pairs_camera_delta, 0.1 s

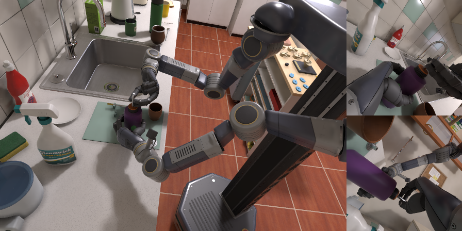R -134 -53 741, -62 51 -59, 76 56 -32, 6, tips 15 37 124, 24 59 126, 6 58 125, -10 43 56, -22 42 51. L -152 18 808, 4 -55 83, 99 15 5, 60, tips 15 -9 124, 25 -84 126, 6 -84 125, -10 -43 56, -22 -42 51. Base. Camera 720, 14 -66 -73

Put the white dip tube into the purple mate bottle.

R: position x=+0 y=+0 z=+0 grip=+6 thumb thumb_x=+0 thumb_y=-3 thumb_z=+0 index index_x=+0 index_y=+3 index_z=+0 middle middle_x=+0 middle_y=+3 middle_z=+0 ring ring_x=+0 ring_y=-1 ring_z=+1 little little_x=+1 little_y=-1 little_z=+1 | L: rotation rx=+0.0 ry=+0.0 rz=+0.0 grip=-15 thumb thumb_x=+1 thumb_y=-16 thumb_z=-1 index index_x=+0 index_y=+8 index_z=+0 middle middle_x=+0 middle_y=+9 middle_z=-1 ring ring_x=+0 ring_y=+0 ring_z=+0 little little_x=+1 little_y=+0 little_z=+0
